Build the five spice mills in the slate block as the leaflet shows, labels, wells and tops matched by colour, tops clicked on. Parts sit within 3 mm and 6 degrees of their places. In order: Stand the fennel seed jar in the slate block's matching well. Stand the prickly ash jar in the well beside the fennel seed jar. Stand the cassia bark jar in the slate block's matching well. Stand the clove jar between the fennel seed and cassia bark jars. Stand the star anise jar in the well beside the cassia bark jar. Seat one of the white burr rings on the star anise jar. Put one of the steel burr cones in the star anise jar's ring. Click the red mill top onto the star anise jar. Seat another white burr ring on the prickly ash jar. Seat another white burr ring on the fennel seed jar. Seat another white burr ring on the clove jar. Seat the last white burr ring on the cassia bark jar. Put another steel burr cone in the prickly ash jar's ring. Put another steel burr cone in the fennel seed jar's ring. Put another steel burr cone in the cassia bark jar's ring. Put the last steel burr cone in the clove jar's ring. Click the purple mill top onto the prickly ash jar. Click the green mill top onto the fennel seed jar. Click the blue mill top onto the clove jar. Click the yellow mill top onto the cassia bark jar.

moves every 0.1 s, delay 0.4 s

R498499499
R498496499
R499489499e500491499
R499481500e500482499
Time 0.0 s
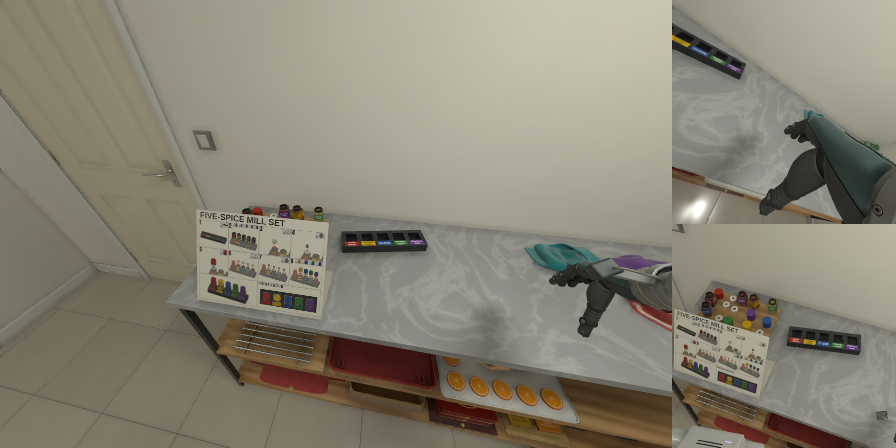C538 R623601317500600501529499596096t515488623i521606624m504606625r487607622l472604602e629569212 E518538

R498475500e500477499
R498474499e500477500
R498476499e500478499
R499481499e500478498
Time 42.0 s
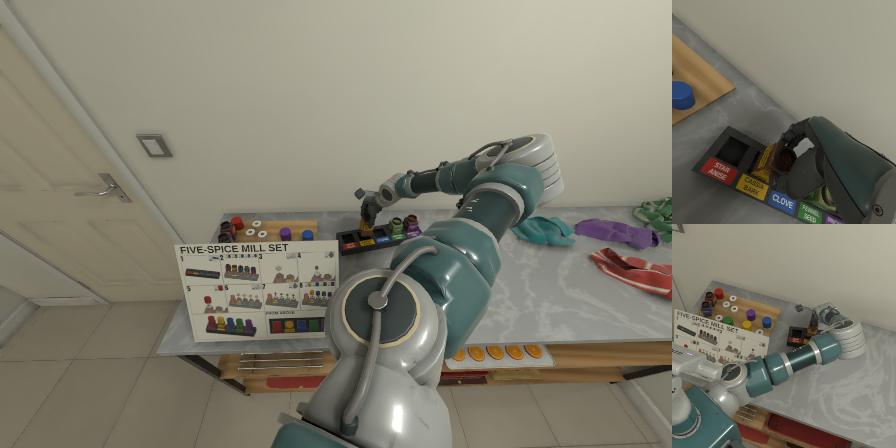C545 R533647403490599487478510597039t515519624i524572626m506573625r490543556l478542551e576548327 E430545

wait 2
R497502498500500499500
R496505497500500498500
R496506498500500498500
R498505498
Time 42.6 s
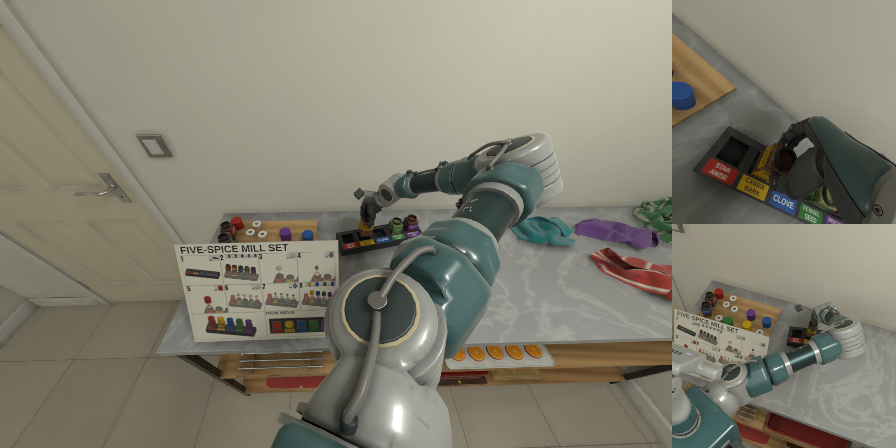C545 R532647403490599487478510597039t515519624i524572626m506573625r490543556l478542551e576548327 E430545

R500503500
R501501501
R501500502
R501500503
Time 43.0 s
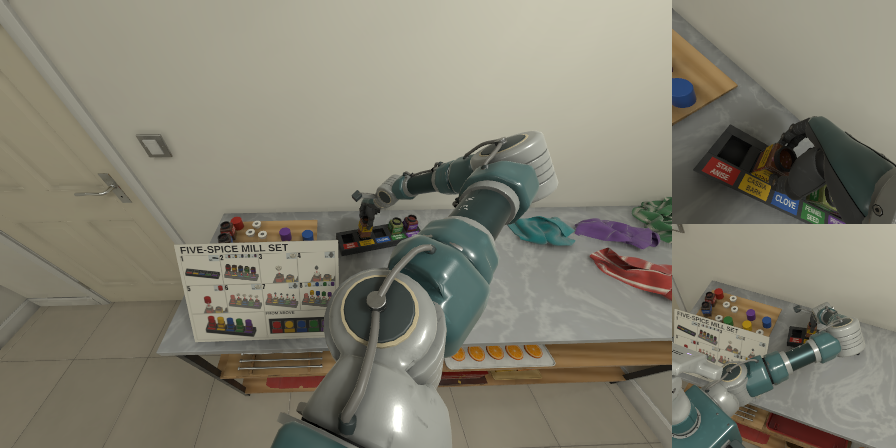C545 R531649403492599487478511597039t515519624i524572626m506573625r490543556l478542551e574548329 E430545

R500501501501500499500
R499502498502501498500
R499504496504501497500
R497506495506500497500t503522495
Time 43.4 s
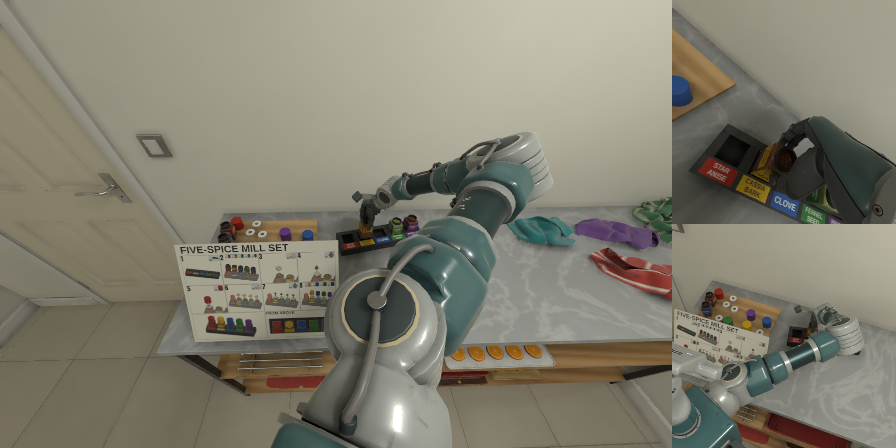C545 R532650405492599487478511597039t515519624i524572626m506573625r490543556l478542551e573549330 E430545

R496507493506500496500e501507500
R495507493507500496500e504513498
R496507494506500496500e505513496
R496506495505500497500e503513498
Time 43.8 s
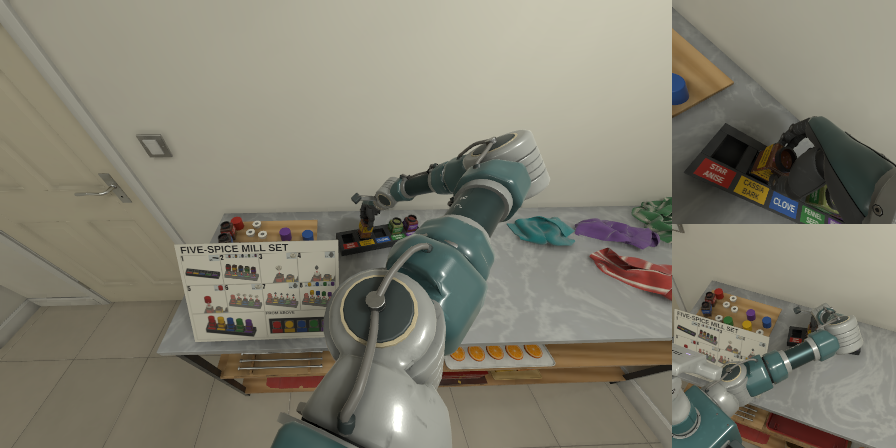C544 R532652404495599491479508597039t515519624i524572626m506573626r490543556l478542551e573548330 E430545

R498504497e501510500
R499502498e498504502
hold
R499500499
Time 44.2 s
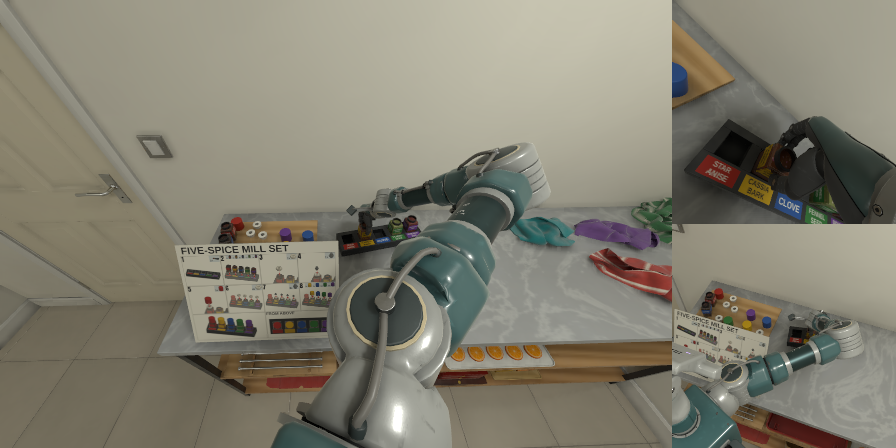C544 R531656402500600499479501598039t516519624i524572626m506573625r490543556l478542551e575554328 E430545

hold
hold
Rt501517497i499491498m500492498
Rt500506499i499497499m500497499
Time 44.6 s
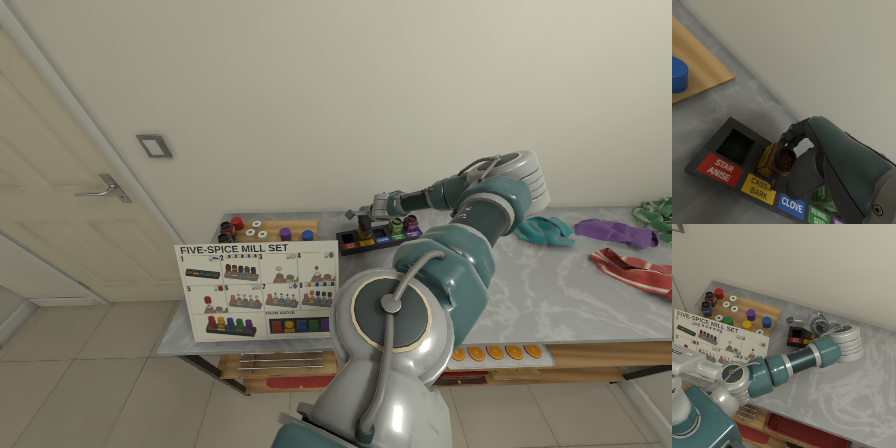C545 R531657402501600501479500598039t516519624i524572626m506573625r490543556l478542551e576555328 E430545

R499498499t500499500i500501500m500501500
Rt500499500i500501500m500501500
R499498498t500499500i500502500m500502500
R499496498t500498500i500502500m500502500
R499487498t500495500i500506500m500506500r500499501l500499501
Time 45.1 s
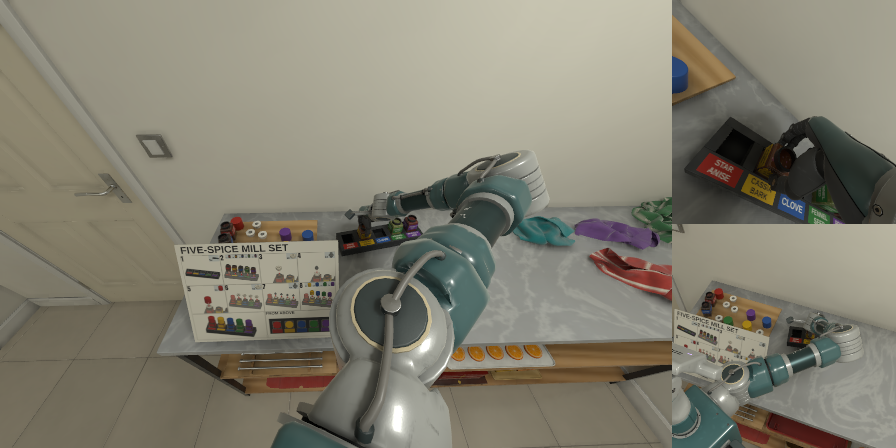C545 R531657402501600501479500598040t516518624i524573626m507573626r490543556l478542551e575555328 E430545

R498477498t500494500i500508500m500507500r500499502l500500503
R490473497500498500500t500496500i500506500r500498506l500499504
R481474496499495500500t500499500r500499504l501497504
R474482496499489500500r500497504l501498505
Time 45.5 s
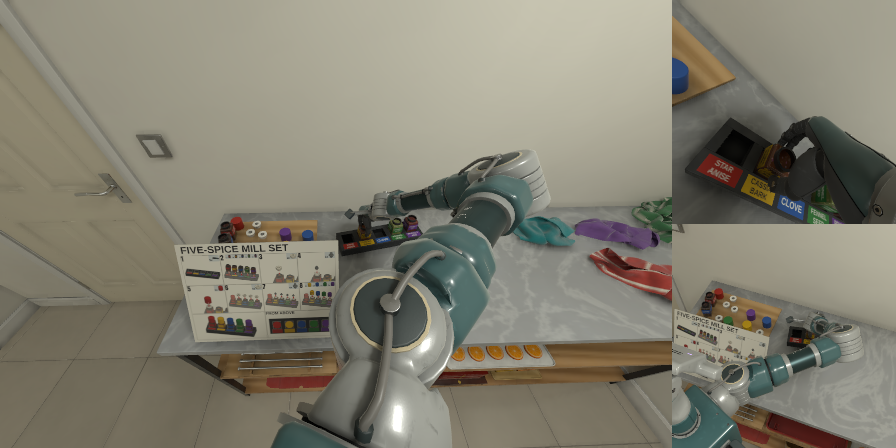C545 R530655402501600501479500598045t516516624i524576626m507576626r490543556l478542551e576553327 E430545

R469492495499484500500r500498504
R464497494498481499500
R459497493498481499500l500500502
R457496493498481500500r500501501
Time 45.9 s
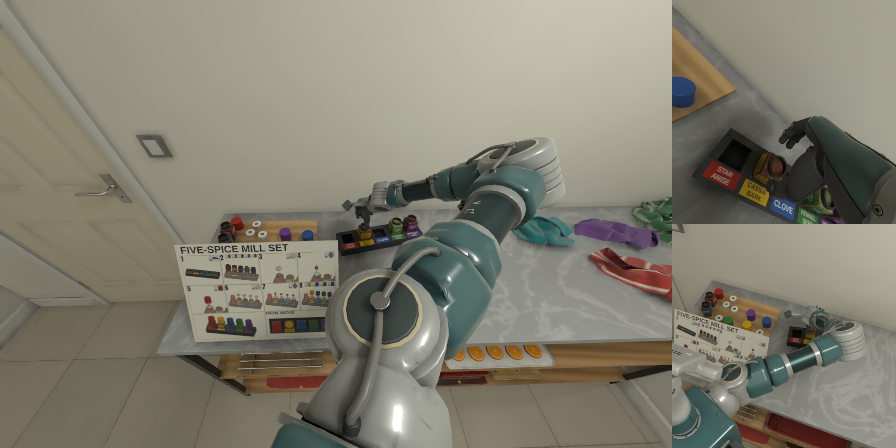C544 R524644401501600500471500596056t515511624i524583626m507582626r490540561l478539556e575546327 E430545

R457496492498481500500r500501501
R457497492499481500500r500501501e481505515
R458498492499481500500e484511513
R459497492499480500500
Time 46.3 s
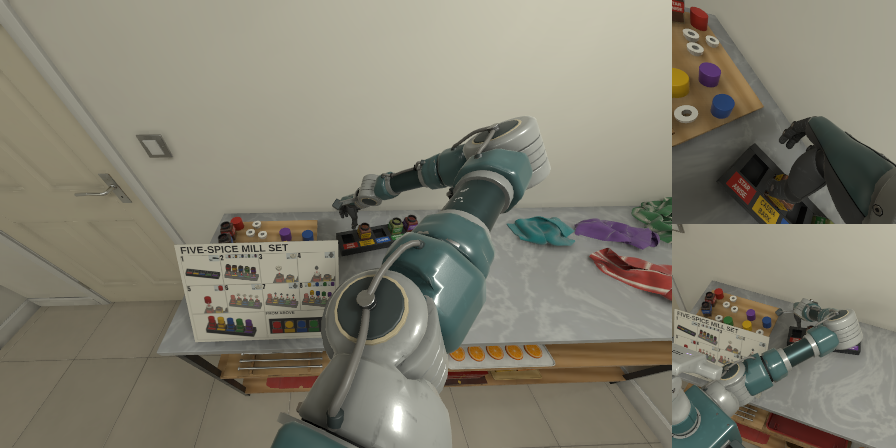C545 R508642398502600498446503584056t515511624i524583626m507582626r490539565l478539560e567542334 E430545

R461498492499480500500
R464498493499480500500
R468499494500481501500
R470499494500481502500
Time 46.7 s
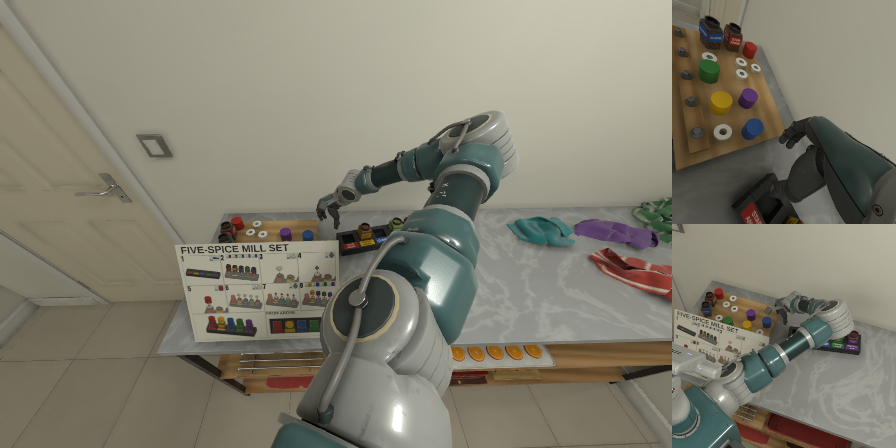C545 R492641396503600497427504568056t515511624i524583626m507582626r490540566l478539560e560545339 E430545

R471499494500481501500
R471499494500480501500
R471500494500480501500
R471500494500481501500
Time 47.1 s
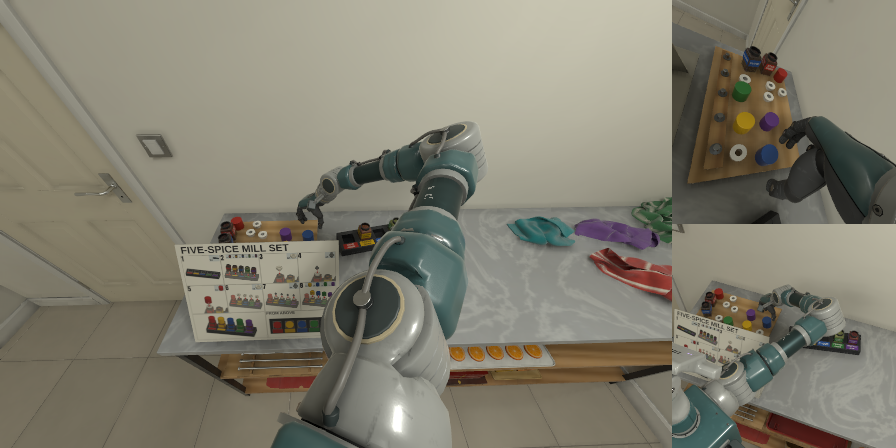C545 R478641394503600498411504545056t515511624i524583626m507582626r490540566l478539560e554551343 E430545

R471500494500481502500
R472501494500481502500
R472501495500481501500
R473500495500481501500
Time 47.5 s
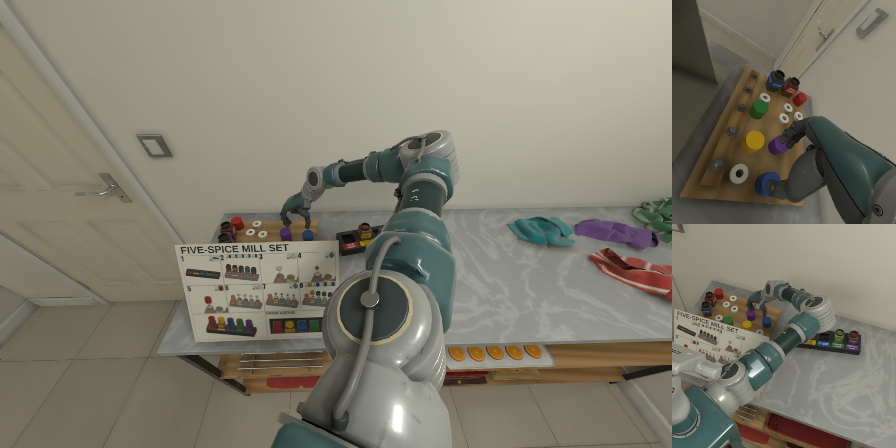C545 R465641392503600498402503517056t515511624i524583626m507582626r490540566l478539560e545556347 E430545

R475500495500481501500
R482500495500482501500
R486500496500484501500
R488505497500491501500
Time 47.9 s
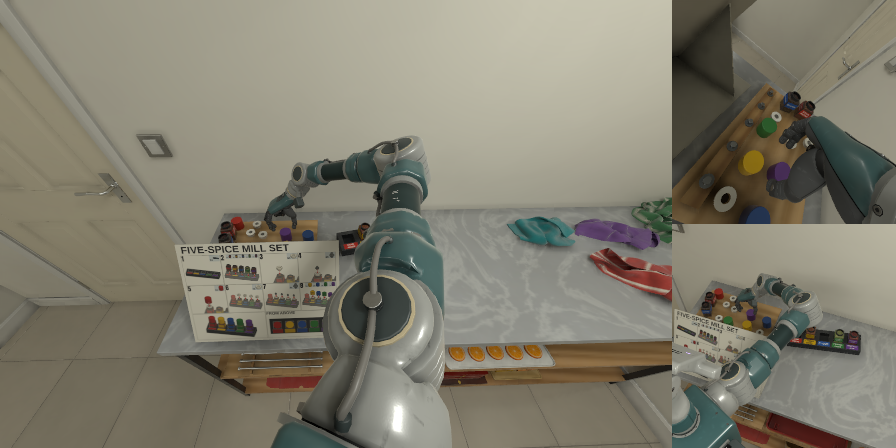C545 R451642390501600499401501485056t515511624i524583626m507582626r490540566l478539560e532560350 E430545

R487509496500497500500e478506501
R491506497
hold
hold
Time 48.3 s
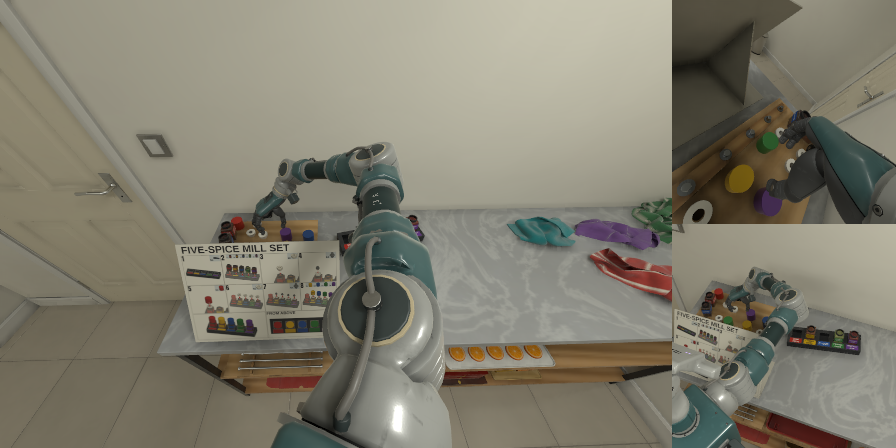C545 R444643389500600499406500465056t515511624i524583626m507582626r490540566l478539560e522564351 E430545

hold
hold
R501499498
R502499498
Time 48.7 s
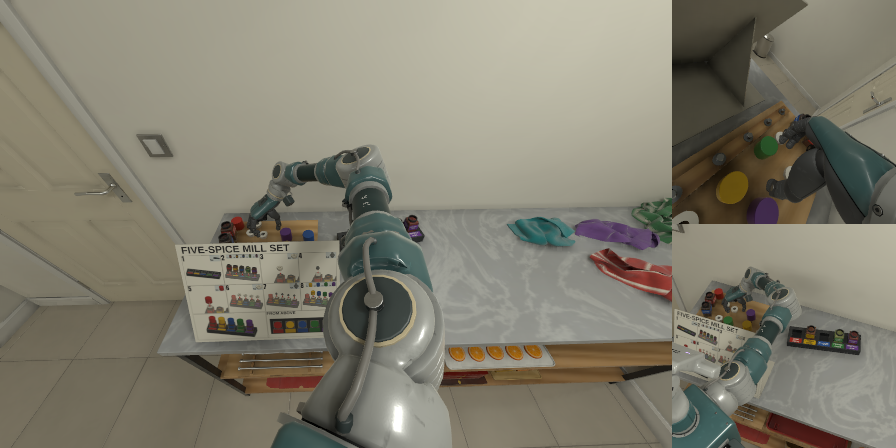C545 R441645388501600499407500464056t515511624i524583626m507582626r490540566l478539560e519564351 E430545

hold
R502498498
hold
hold
hold
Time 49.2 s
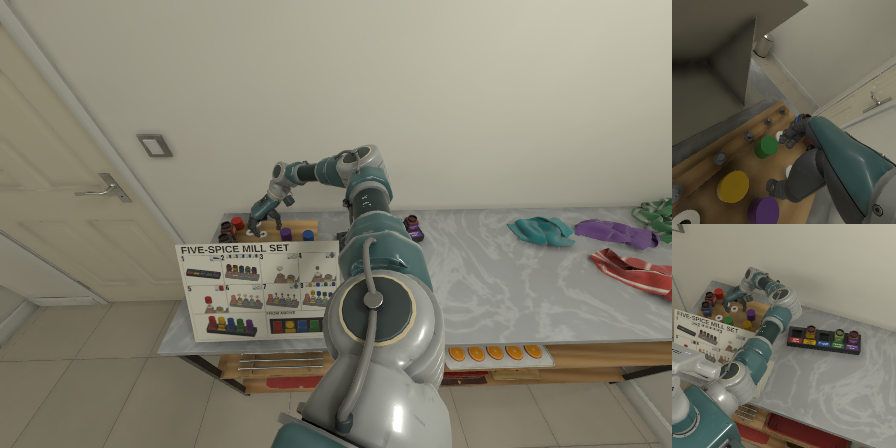C545 R442645388501600499407500464056t515511624i524583626m507582626r490540566l478539560e519564351 E430545

B505502500
B515506500
B527511499
B537516499
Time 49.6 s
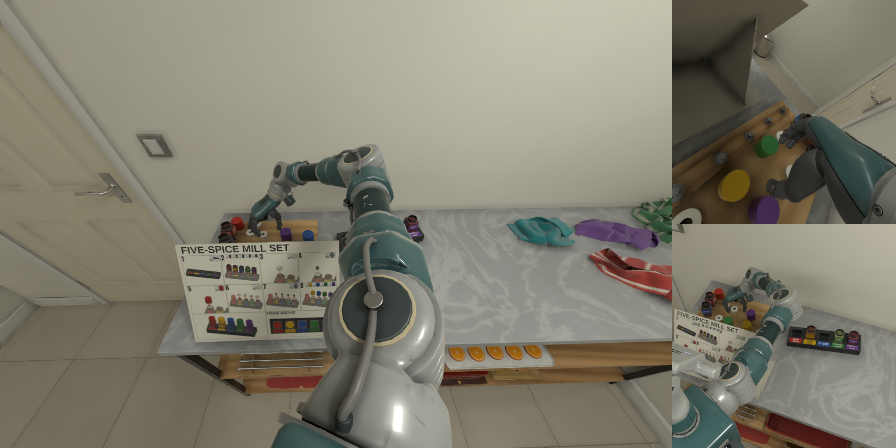C545 R442645388501600499407500464056t515511624i524583626m507582626r490540566l478539560e519564351 E430545

B544519500
B547520500
B547519499
B543517499
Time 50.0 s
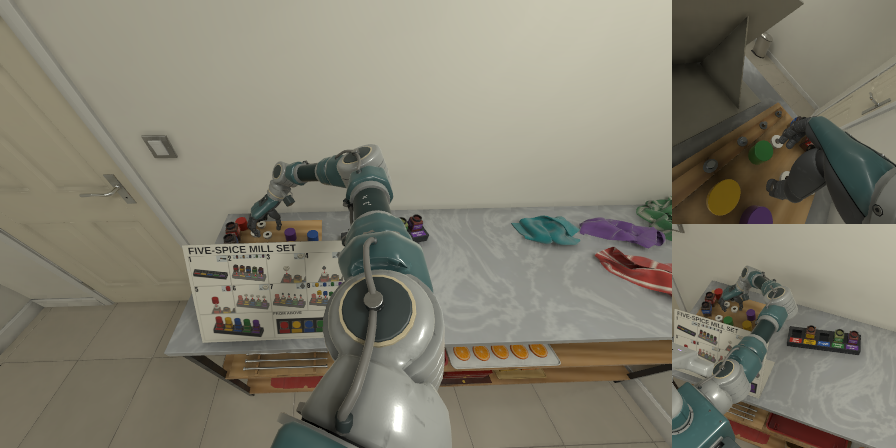C545 R441645388500600499407500464056t515511624i524583626m507582626r490540566l478539560e518564351 E430545

B537515499
B528512499
B518508499
hold
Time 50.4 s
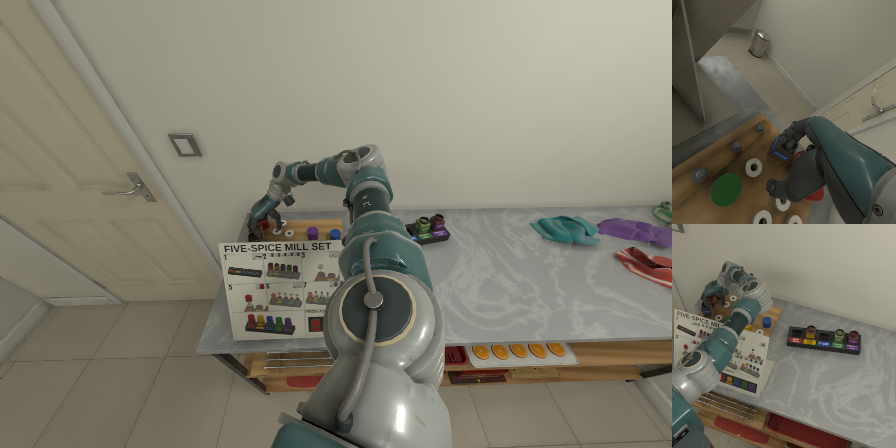C545 R442645389501600499407500464056t515511624i524583626m507582626r490540566l478539560e520564351 E430545

hold
R501500498 B500500500
R496506499501498500500
R489512499503496500500
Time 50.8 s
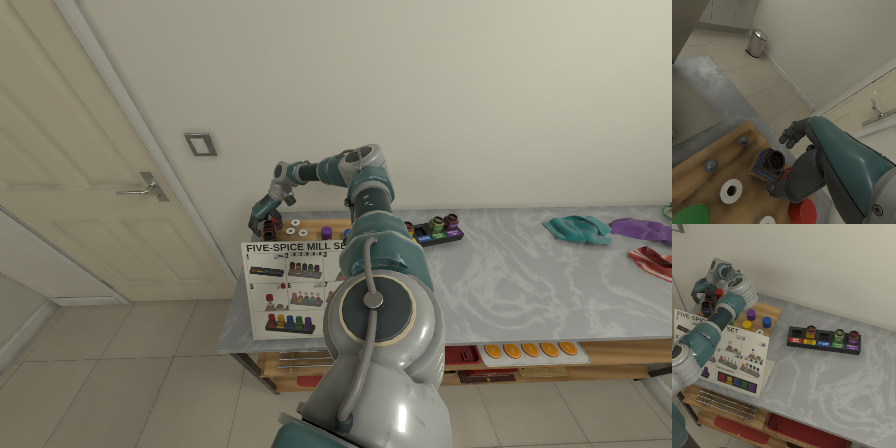C544 R443645389501600499407500464056t515511624i524583626m507582626r490540566l478539560e521564351 E430545

R491517499
R498519499
R502518498500499501500
R502515498
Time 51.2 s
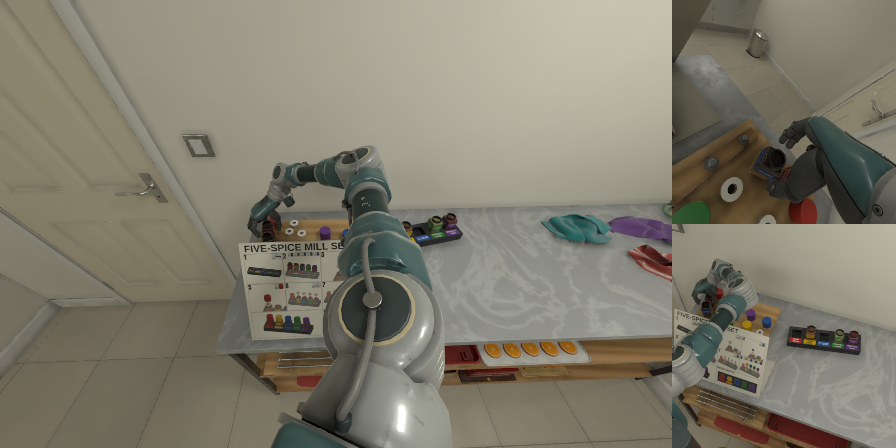C545 R440648389501600500408501461056t515511624i524583626m507582626r490540566l478539560e516566351 E430545

R501508498
hold
hold
hold
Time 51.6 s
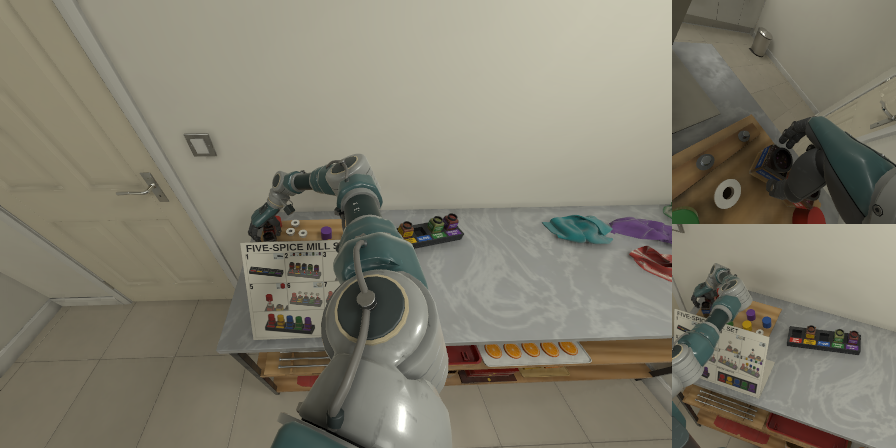C545 R440656389500600501408500460056t515511624i524583626m507582626r490540566l478539560e512570350 E430545

R501499498t500505500i500495500m500494500
R501500498
Rt500505500i500495500m500494500
Rt500504500i500494500m500494500
Rt499504500i500494500m500494500
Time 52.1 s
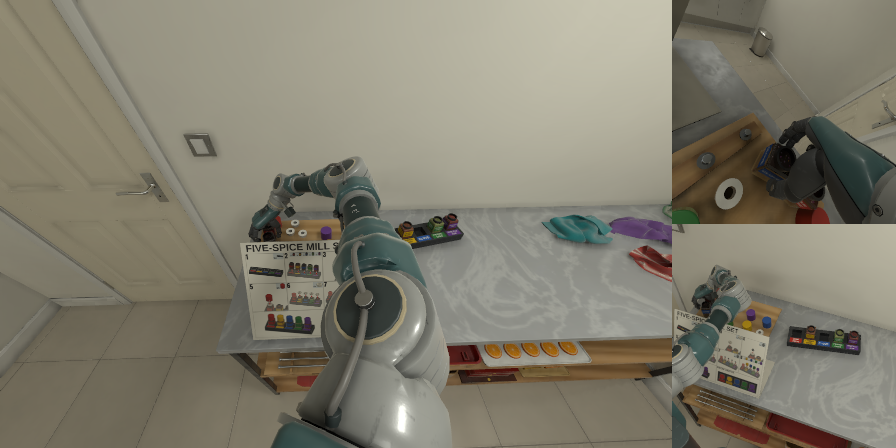C545 R440657389500600501408500460051t515514625i524580626m507579626r490540566l478539560e512571350 E430545

Rt499504500i500494500m500500499
Rt500504499i500497499m500497498
R501498499t501512498i499494499m499493498r500500498l501500498
Rt502520496i499491498m499489498r500500497
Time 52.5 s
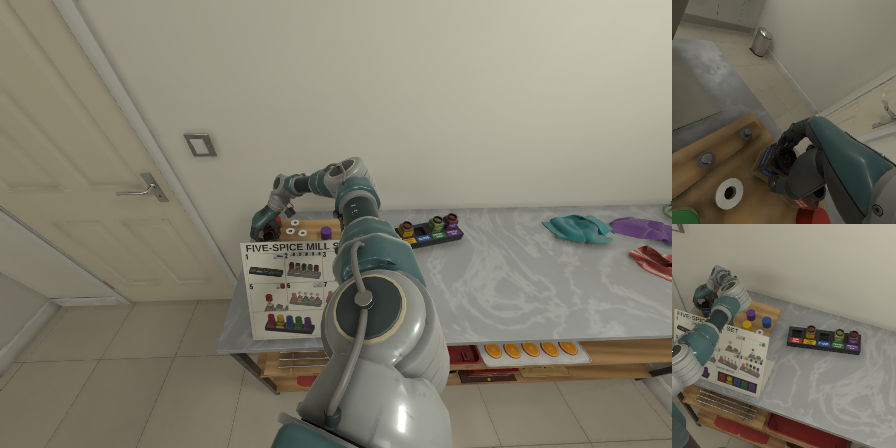C545 R440657389500600501408500460042t515517625i524574626m507574626r490540566l478539560e512571350 E430545

R500497498t502522495i499490498m499489497r500500497l501500497
R500496497t502523495i499488498m500488497r500500497
R501495498r500500497l501500497
R501494498r500500497
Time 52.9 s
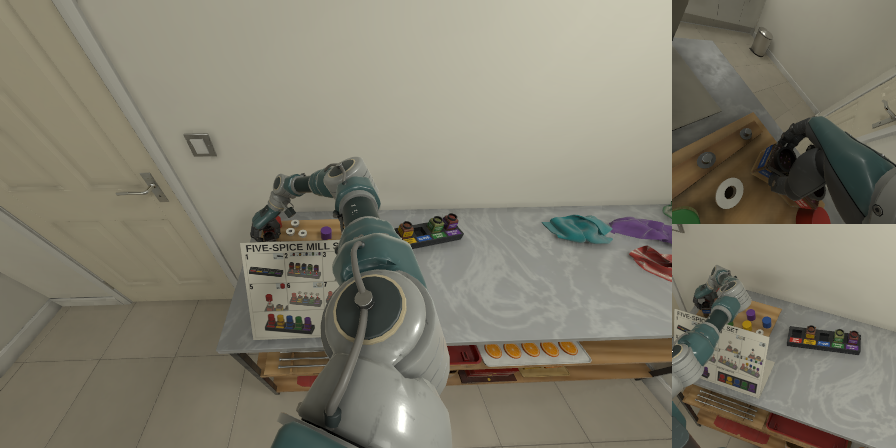C545 R440657389500600501408500460039t515519624i524573626m506572625r490540563l479539558e512571350 E430545

R501487498i498489497r500500497l500500498
R501479498r500501497l500500498
R501470499
R501465498l500501498
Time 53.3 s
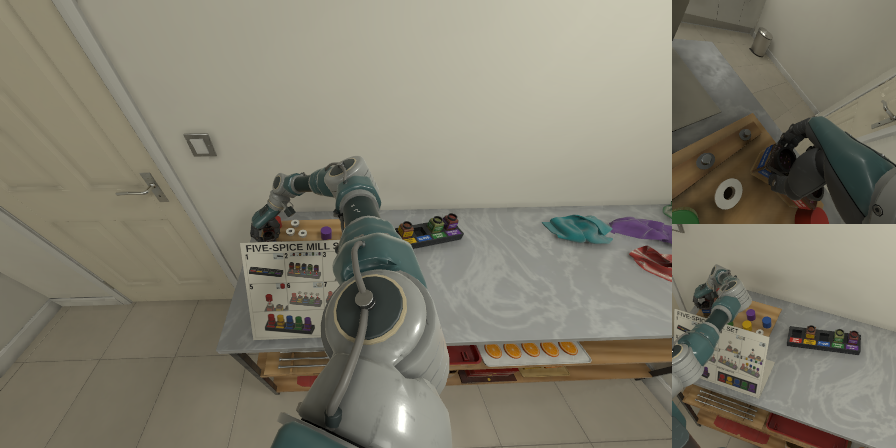C545 R440655389500600501408500460039t515518624i524572626m507572626r490540560l479539555e513570350 E430545

R500463498r499501499
R500465498
R500471499
R501479499500500499500r500501499l500501499
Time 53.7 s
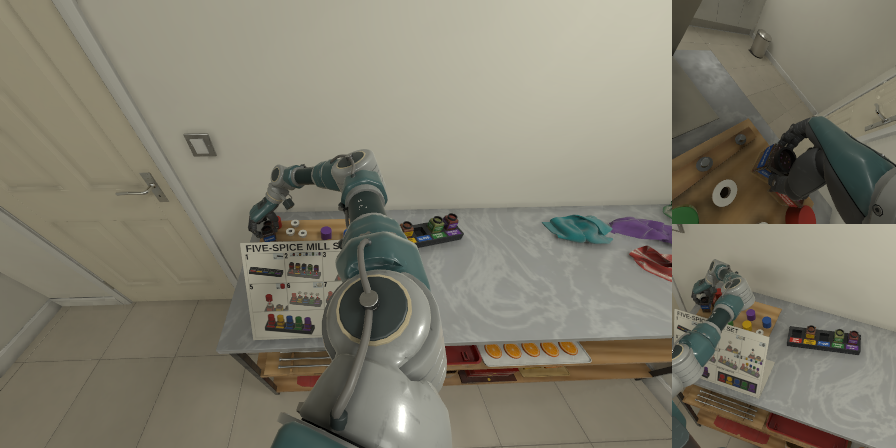C545 R440645389500600501408500460039t515518624i523572625m506572626r491541558l479540553e517565351 E430545

R501488498
hold
hold
hold
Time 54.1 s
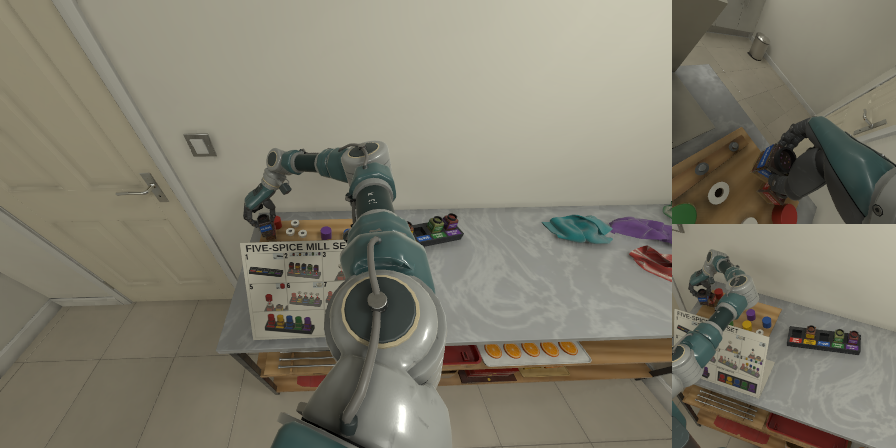C545 R439633389500600501408500460038t515518624i523572625m506572626r490542557l478541552e521561351 E430545

B497499500
B487495500
B472489500
B459483500
B450479500
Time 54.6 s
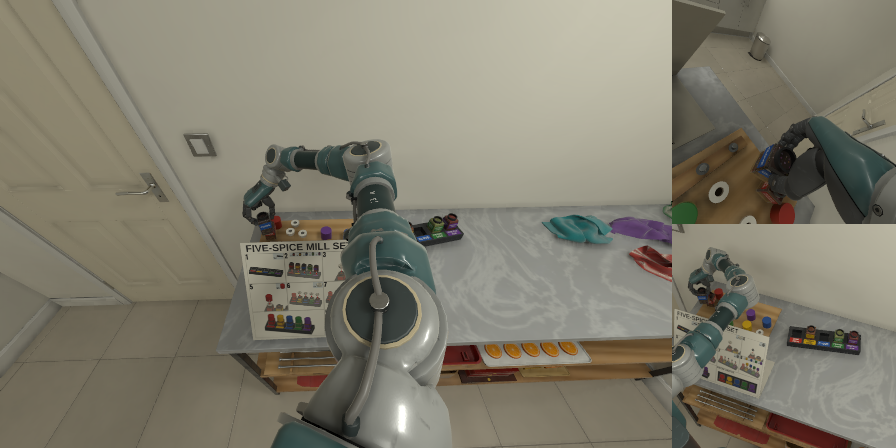C545 R440632389501600501408501460038t515518624i523572625m506572626r490542556l478541551e522561351 E430545

B446477500
B447478500
B453481501
B463485501
